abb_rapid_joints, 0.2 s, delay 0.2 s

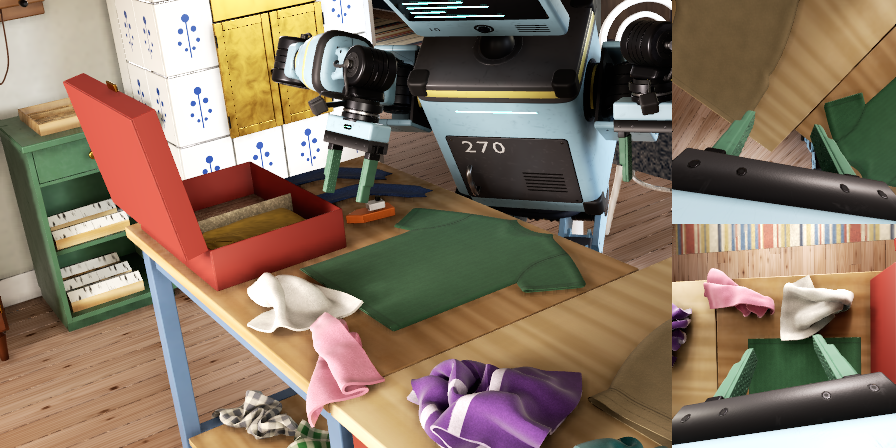R joints 150 18 -99 75 91 -91 78, 645 -122 218, 35 -16 -92, -39 -92 1, 74. L joints 155 59 -97 99 104 -104 32, 510 360 221, 8 4 -100, -13 -99 -5, 74. Torso joints 281. Base. Camera 2024 590 791, -82 -44 -38, -43 90 -11
T_ROB_R: MoveAbsJ [150.1,18.1,-99.1,75.3,91.0,-91.3,77.9], vmax, fine, tool0;
T_ROB_R: g_MoveTo 74.0;
T_ROB_L: MoveAbsJ [155.3,59.2,-97.2,98.6,103.8,-104.4,32.4], vmax, fine, tool0;
T_ROB_L: g_MoveTo 74.0;
Set_torso [281.0];
Set_base [0.0,0.0,0.0];

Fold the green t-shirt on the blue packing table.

T_ROB_R: MoveAbsJ [146.8,12.1,-102.8,72.0,88.6,-88.5,87.3], vmax, fine, tool0;
T_ROB_R: g_MoveTo 65.0;
T_ROB_L: MoveAbsJ [151.0,56.6,-99.1,105.9,105.5,-97.6,26.3], vmax, fine, tool0;
T_ROB_L: g_MoveTo 65.1;
Set_torso [279.7];
Set_base [0.1,0.0,0.0];
